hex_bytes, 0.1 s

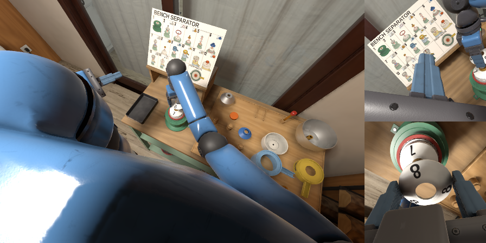R -21 634 427, 1 100 -1, 95 -1 31, 77. L -235 399 383, 71 21 67, 39 67 -63, 0. Base. Camera 852, 0 90 44, 100 0 0

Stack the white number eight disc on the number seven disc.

8127E28B1800800800385800800800800800800FF7800800800
